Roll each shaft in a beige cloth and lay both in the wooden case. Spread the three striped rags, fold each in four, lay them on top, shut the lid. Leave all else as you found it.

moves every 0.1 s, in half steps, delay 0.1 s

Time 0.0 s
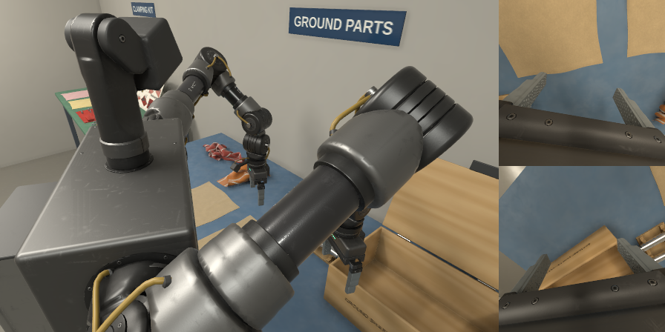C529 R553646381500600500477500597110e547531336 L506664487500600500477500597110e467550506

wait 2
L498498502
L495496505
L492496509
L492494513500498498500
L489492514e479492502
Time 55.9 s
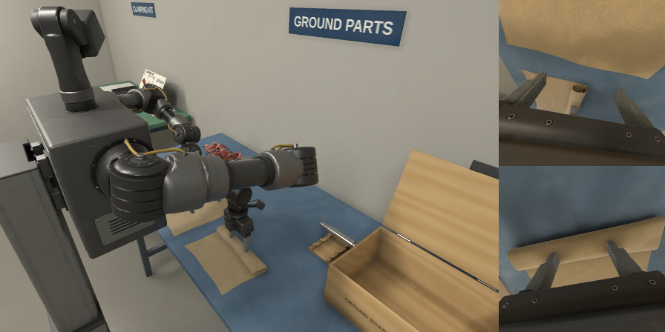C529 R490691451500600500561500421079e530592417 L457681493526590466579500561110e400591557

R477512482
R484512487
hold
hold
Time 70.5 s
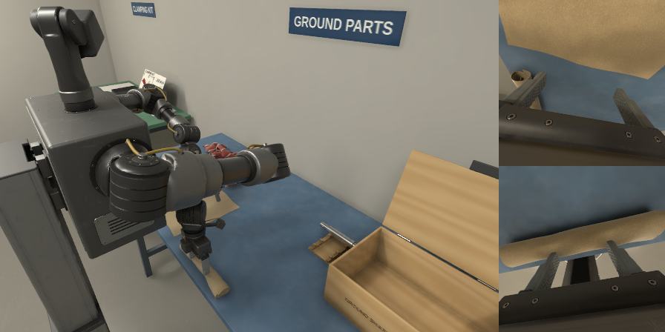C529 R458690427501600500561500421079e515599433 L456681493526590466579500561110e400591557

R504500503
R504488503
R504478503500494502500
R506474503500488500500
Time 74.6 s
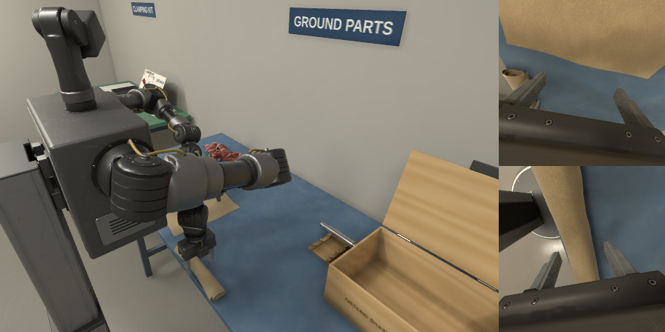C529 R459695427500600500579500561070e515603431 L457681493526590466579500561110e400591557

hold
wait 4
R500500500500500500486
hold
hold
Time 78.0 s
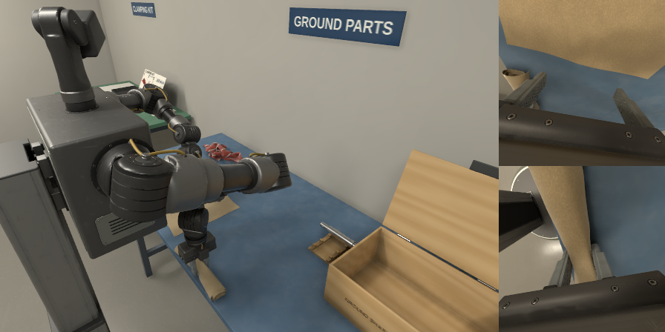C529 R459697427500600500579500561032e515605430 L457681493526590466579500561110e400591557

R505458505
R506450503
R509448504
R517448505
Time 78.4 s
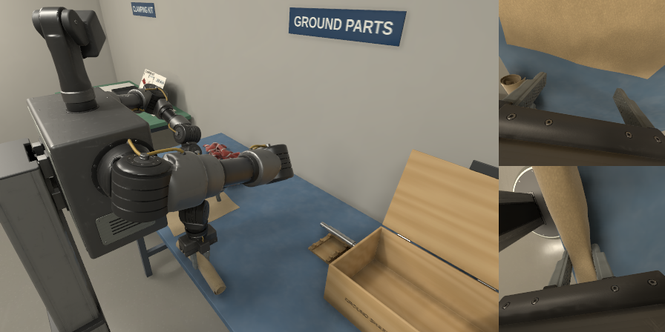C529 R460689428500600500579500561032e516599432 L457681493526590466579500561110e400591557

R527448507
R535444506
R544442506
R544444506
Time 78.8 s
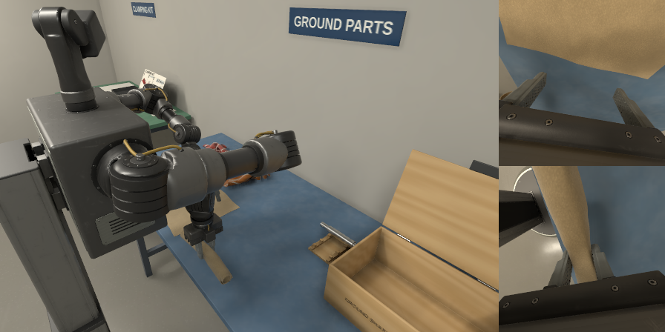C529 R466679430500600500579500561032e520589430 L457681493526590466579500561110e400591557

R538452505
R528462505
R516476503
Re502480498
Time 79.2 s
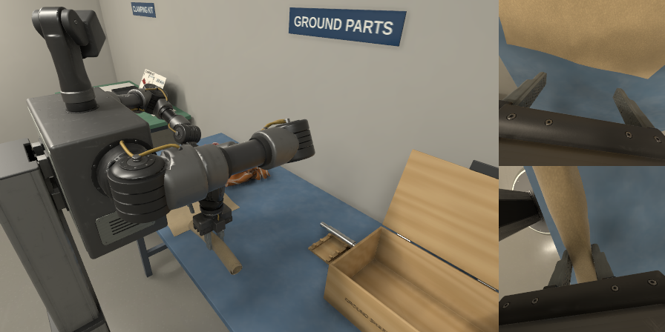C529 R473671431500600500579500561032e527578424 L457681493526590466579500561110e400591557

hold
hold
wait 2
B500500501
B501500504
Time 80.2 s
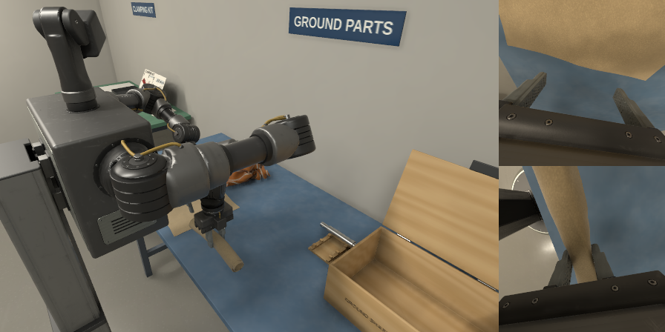C529 R473671432500600500578500562032e527576427 L456681494527590467578500562110e398591558

B503500515
B503500517
B504500518
B504500518
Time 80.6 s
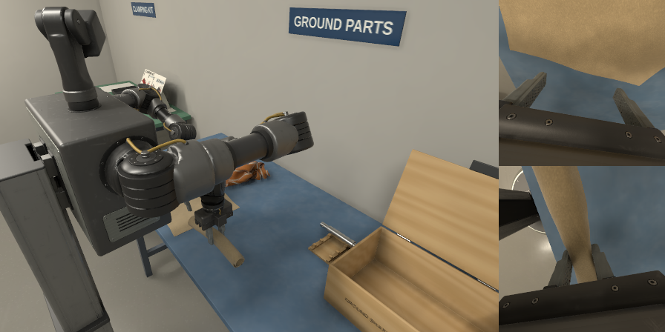C529 R473671436500600500576500565031e527576433 L453681497528590468576500566110e393591558

B504500518
B503500518
B503500517
B503500516
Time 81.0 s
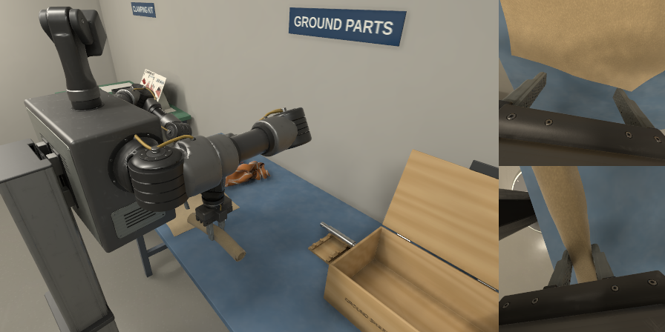C529 R472671441500600500572500569031e527576440 L449681501530590469572500569110e386591559

B503500514
B503500512
B502500510
B501500508
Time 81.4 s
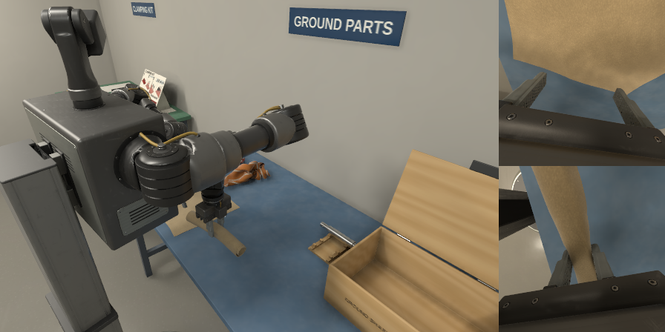C529 R472671445500600500569500572031e526576446 L446681504531590471569500572110e381591559

B501500506
hold
B500500502
B500500503
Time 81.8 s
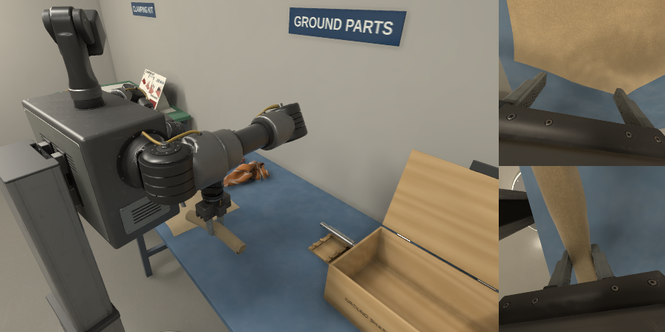C529 R471671446500600500568500573031e526576449 L445681505532590471568500574110e378591559

B501500505
B502500508
B502500510
B503500513
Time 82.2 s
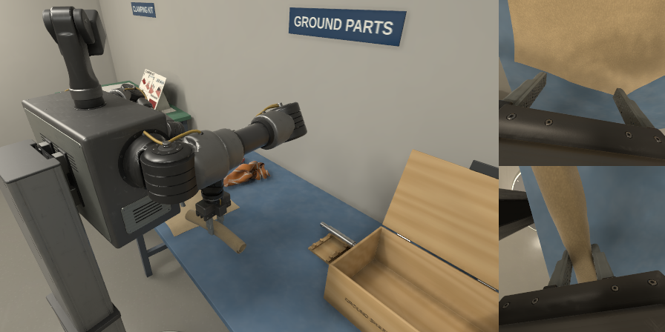C529 R471671447500600500567500574031e526576451 L444681505532591472567500574110e377591559

B503500515
B503500517
B503500517
B504500517
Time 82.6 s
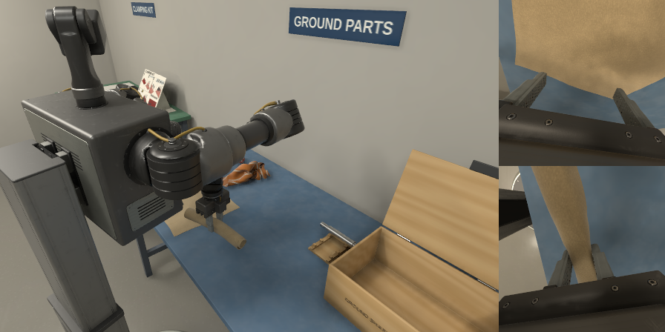C529 R470671451500600500564500577031e525576457 L441681508533590473564500577110e371591558

B504500517
B503500518
B503500517
B503500516
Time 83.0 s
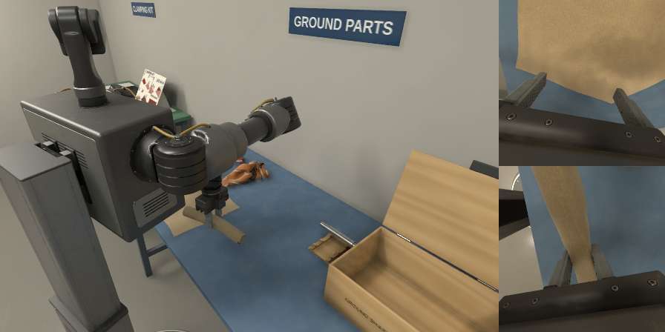C529 R469671455500600500560500580031e523576464 L437681511534590475560500580110e365591558

B503500514
B502500512
B502500509
B502500507
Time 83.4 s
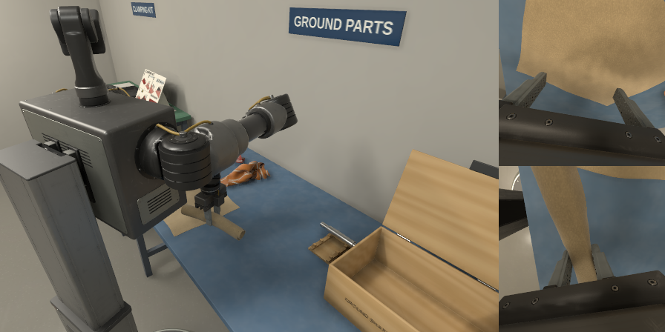C529 R468671459500600500557500582031e522576470 L433681513535590476557500582110e360591557

hold
B500500502
B500500502
B501500504
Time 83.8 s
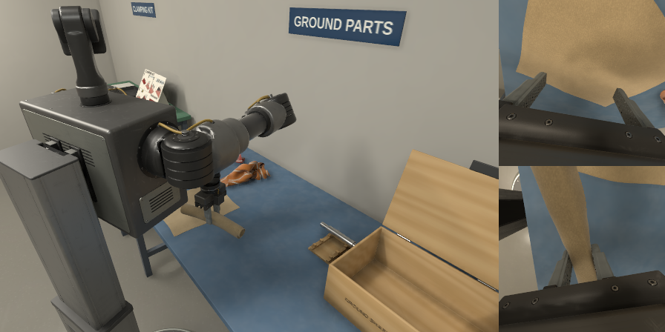C529 R468671460500600500556500583031e521576472 L432681514536590477555500583110e358591557

B501500507
B502500510
B502500512
B503500514
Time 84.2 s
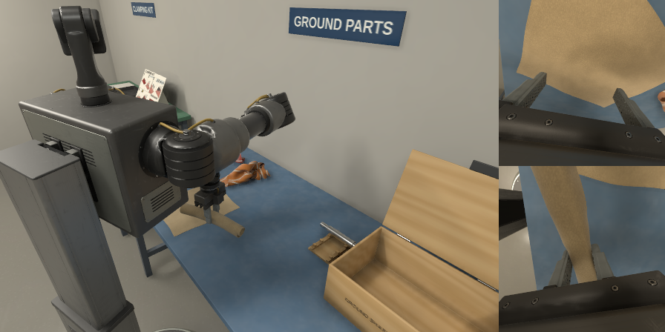C529 R467671462500600500554500584031e520576474 L431681515536591477554500584110e356591556

B503500515
B504500517
B503500517
B503500518
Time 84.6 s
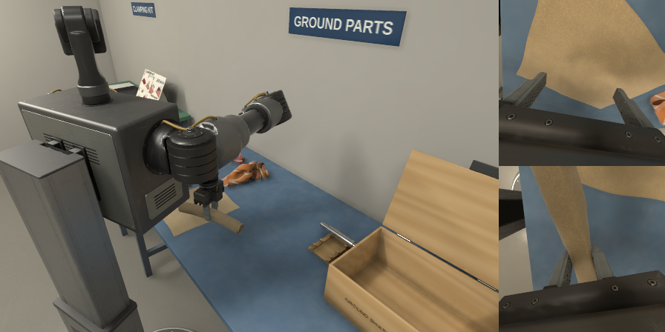C529 R466671465500600500551500586031e518576480 L427681517537590479550500586110e351591555

B503500517
B504500518
B504500517
B503500515
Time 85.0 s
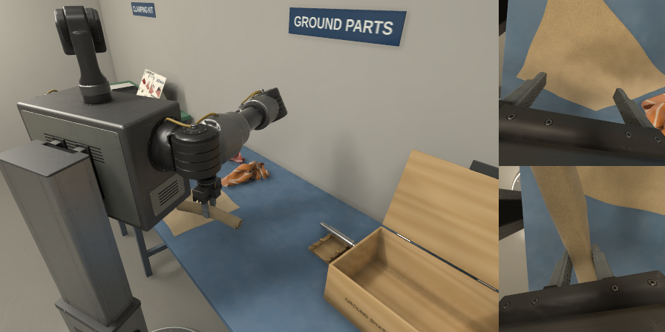C529 R464671469500600500546500589031e516576487 L422681519538590481546500589110e344591553

B502500513
B502500511
B502500509
B501500506
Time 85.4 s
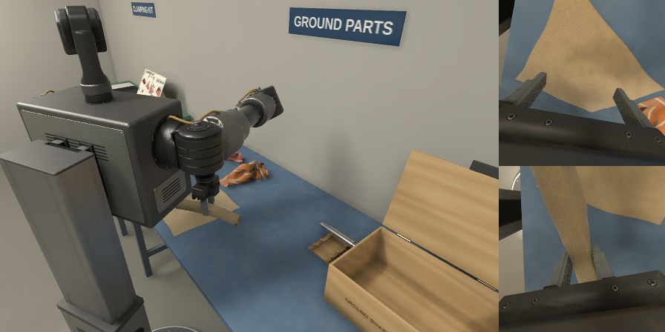C529 R462671473500600500543500590031e513576492 L419681521539590482542500591110e339591552

B501500503
B501500502
B501500504
B501500508
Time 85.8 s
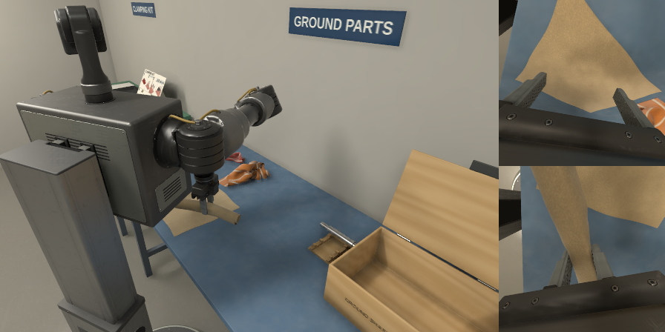C529 R461671474500600500541500591031e512576494 L418681521539590483541500591110e338591552

B502500512
B503500515
B503500516
B503500515
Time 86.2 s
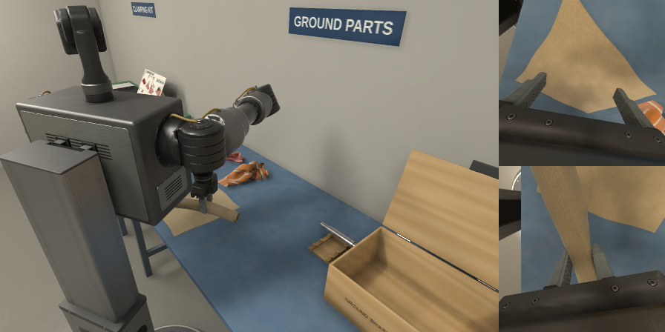C529 R460671476500600500539500592031e510576498 L415681522539591484539500592110e334591550

B503500513
B502500510
B501500506
hold
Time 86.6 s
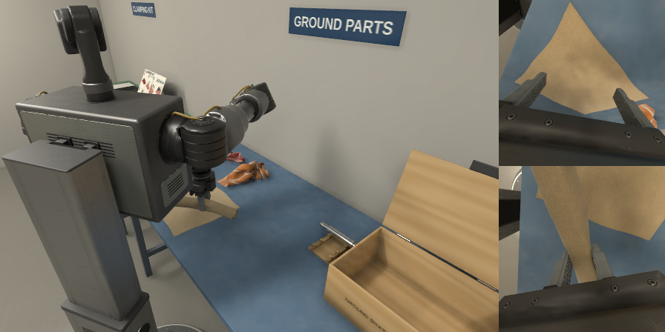C529 R458671479500600500535500594031e508576502 L411681524540590485535500594110e330591548

hold
hold
R500490500 L500494500
R500478500e500478500 L500482500e500482500
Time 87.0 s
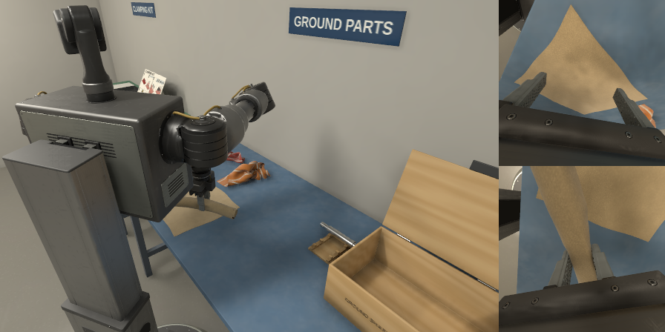C529 R458671479500600500535500594031e507576503 L411681524540590486535500594110e329591548

R500460500e500460500 L500464500e500464500
R498446498e500448500 L500450498e500452500
R498446498e500446500 L499450496e500452500
R500450498e500452500 L498454498e500454500
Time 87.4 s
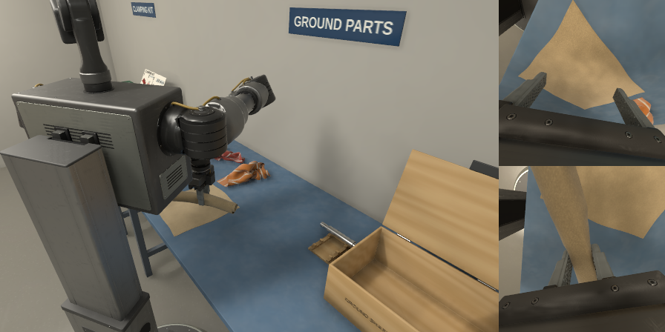C529 R458663479500600500535500594031e507570503 L411674524540590485535500594110e329585548

R500466500e500466500 L498470500e500468500
hold
hold
hold
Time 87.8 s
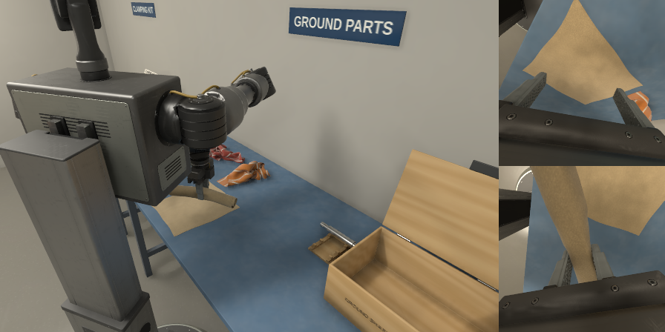C529 R458658479500600500535500594031e507564503 L411669524540591485535500594110e329578548

hold
hold
hold
R514494502500502500500
R532492506500504500500
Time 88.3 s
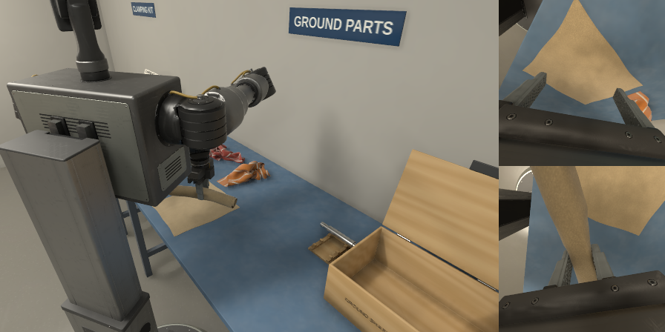C529 R458658479500600500535500594031e507564503 L411669524540590485535500594110e329578548

R553490509500506500500
R569490512500508500500
R589488516500510500500
R600488518500512500500
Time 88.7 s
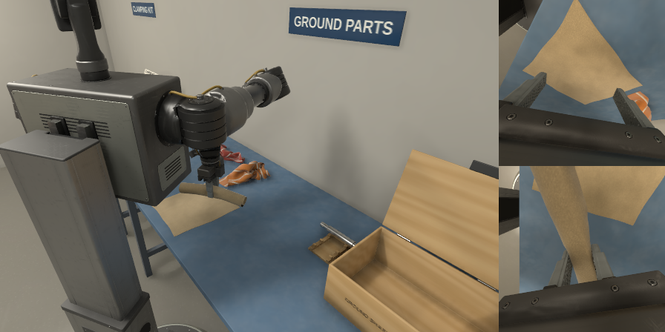C529 R469657482500600499539501592031e519563498 L411669524540590485535500594110e329578548

R606486519502512498500e608476420
R606486519502514498500e599478414
R609484515500514500500e592472405
R608486507500514500500e585480399
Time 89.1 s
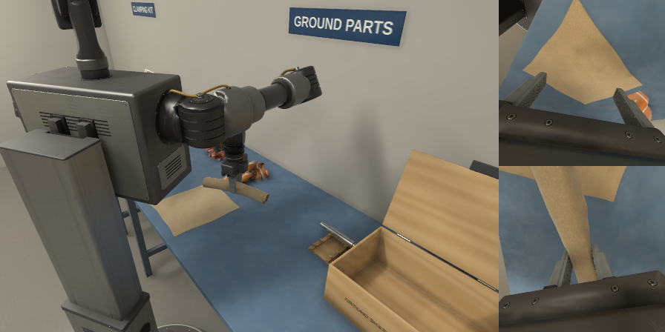C529 R490655485500600500547500588031e541559482 L411668524540590485535500594110e329578548

R610484497500514498500e577482396
R606482484502516498500e568482394
R605482470500518500500e563482385
R601482457500518500500e556486380
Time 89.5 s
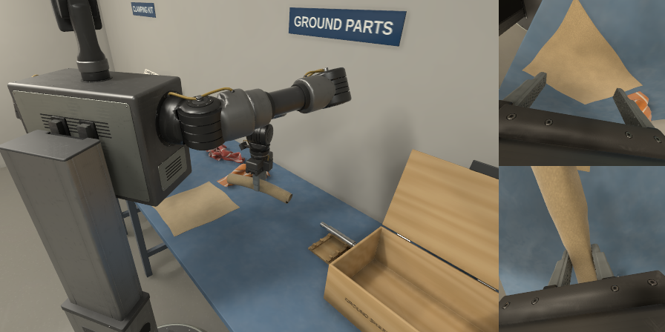C529 R512653484500600500556500583031e557556461 L411668524540590485535500594110e329578548

R597482448500518500500e544494380
R593480446500518498500e538494377
R593482444500518498500e528500377
R591482443500518498500e519502382
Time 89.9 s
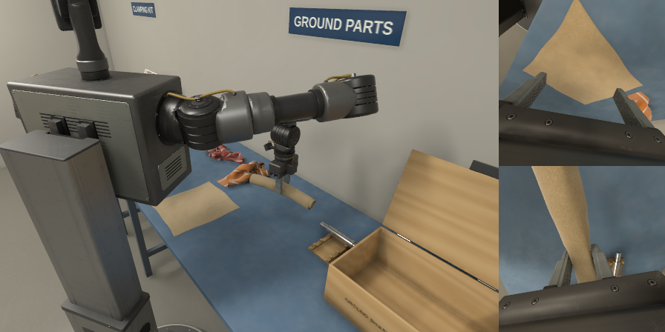C529 R531651474500600500566500575031e566554436 L411669524540591485535500594110e329578548

R594482442500518500500
R592482439498518500500
R589484437498518500500
R585484432500516498500
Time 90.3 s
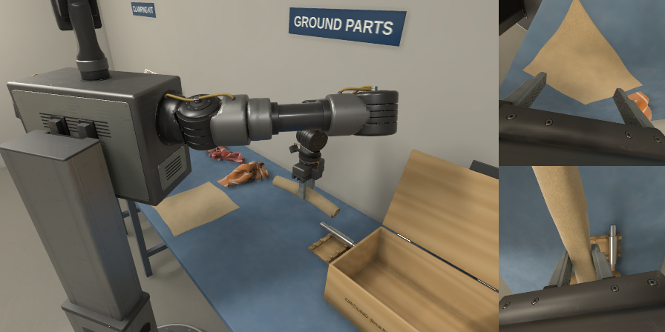C529 R550648462499600500575500566032e569556413 L411669524540591485535500594110e329578548

R580486427500512498500
R575488420
R570490417
R564492412
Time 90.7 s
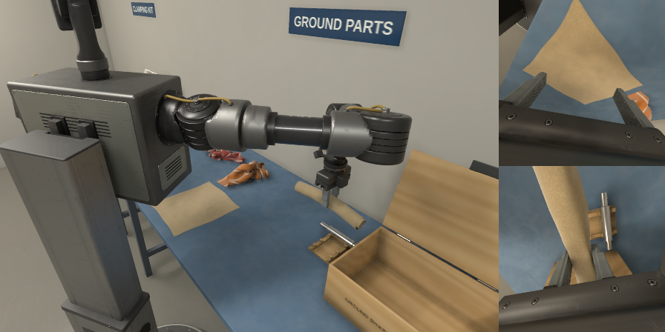C529 R566646448500600501579500561032e567561392 L411669524540590485535500594110e329578548

R563494408e472518420
R561494407e472504428
R561494407e474488441 Le500502500
R561494409e477480447
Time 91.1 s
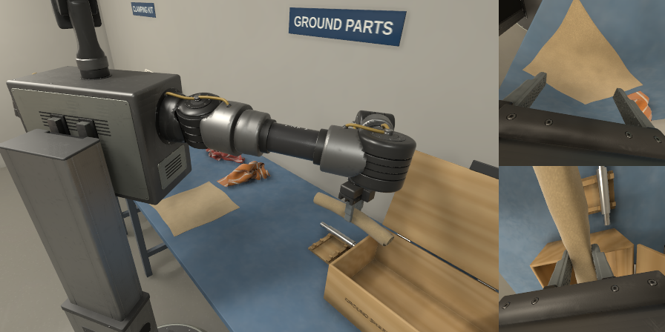C529 R579646429500600501579500561032e561565375 L411668523540591485535500594110e329578548

R561492409e479470458 Le500502500
R561492409e482462466 Le500500500
R561492407e486458475 Le500502500
R561494409e488454486
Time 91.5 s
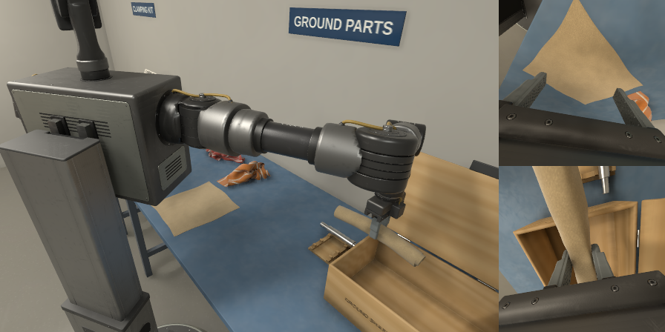C529 R591646411500600500579500561032e557560366 L411668523540591485535500594110e329578548

R560496413e496456499
R554498422e502460511
R548504435
R538514446e509488518
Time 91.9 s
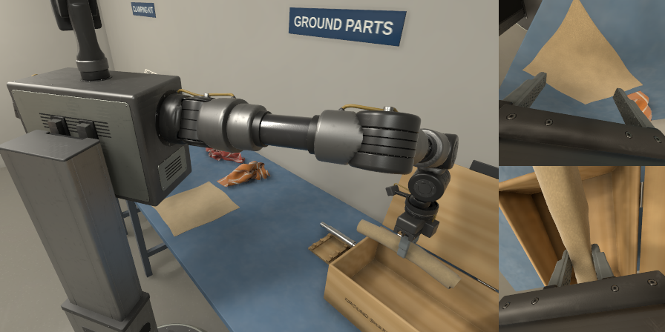C529 R603646395500600500579500561032e555551365 L411668523540591486535500594110e329579548

R529524463e514496525
R523536472e515504527
R517538485e514516523
R512532490e511518518
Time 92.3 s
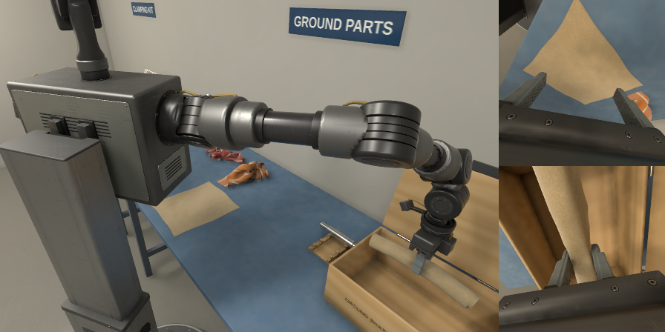C529 R609653387500600501579500561032e558550370 L411669523540591486535500594110e329579548

R505514497e506508511
R498502498 L498500500
hold
hold
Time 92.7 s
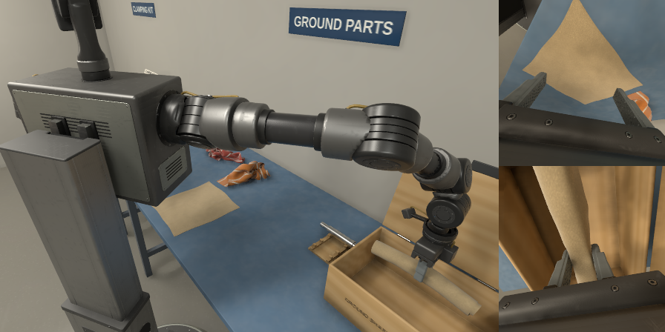C529 R611657387500600500579500561032e559553372 L411668523540591486535500594110e329579548

hold
hold
hold
R498492502
